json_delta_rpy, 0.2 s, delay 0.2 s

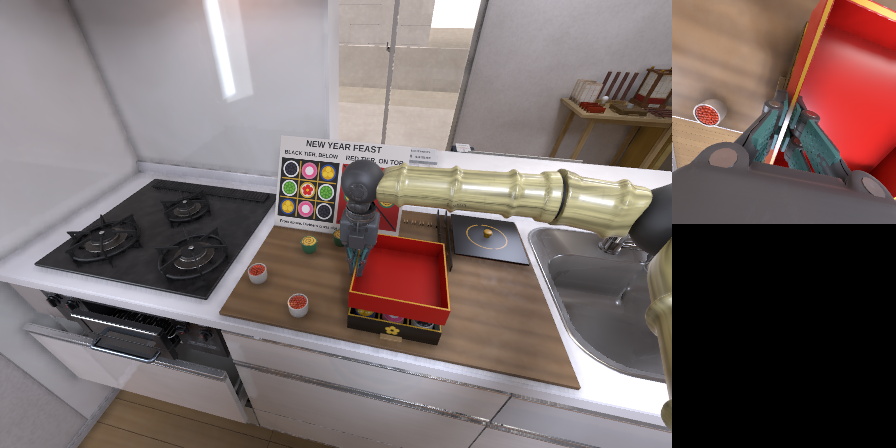R 656 24 125, 0 0 -100, -9 -100 0, 4. Base. Camera 136 11 653, 78 10 -61, 13 -99 0

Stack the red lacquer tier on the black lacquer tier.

{"arm": {"position": {"x": 0.3, "y": -0.2, "z": -6.4}, "rotation": {"roll": -0.6, "pitch": -0.1, "yaw": 0.0}, "grip": 0.00}}
